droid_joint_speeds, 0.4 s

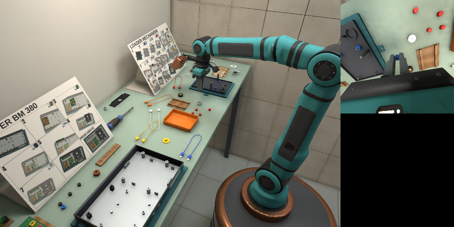R joints -7 -10 114 1 76 -14, 543 63 919, -1 1 -100, -36 93 1, 12. Base. Camera -303 898 1613, 64 -49 -59, -60 -80 0

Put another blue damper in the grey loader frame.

[0.23, 0.27, -0.26, 0.00, -0.02, -0.23, 1.00, 0.000, 0.000, 0.000]
